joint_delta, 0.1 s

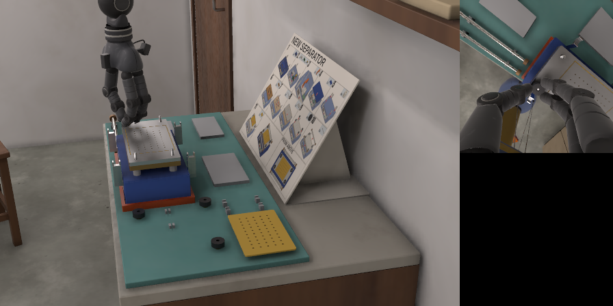R joints 139 5 -120 116 -47 34 -105, 574 121 136, 0 0 -100, 58 -81 0, 13, tips 0 -18 176, 15 17 178, -15 18 178. Torso joints 525. Base. Camera 577 -1286 650, 15 90 -41, 98 -18 -2

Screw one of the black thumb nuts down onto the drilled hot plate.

R479510524495466495754487t500507498i500494498m500493498
